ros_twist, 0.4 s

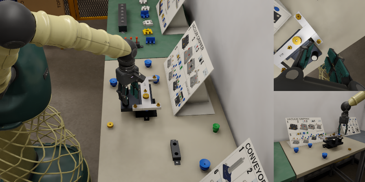R 597 -126 158, 0 0 -100, -76 -65 0, 48. Camera 727 -1095 1017, -7 76 -65, 100 7 -3

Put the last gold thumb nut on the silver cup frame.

twist: {linear: {x: -0.113, y: -0.059, z: -0.077}, angular: {x: 0.00, y: -0.01, z: 1.74}}
gripper: {position: 0.048}
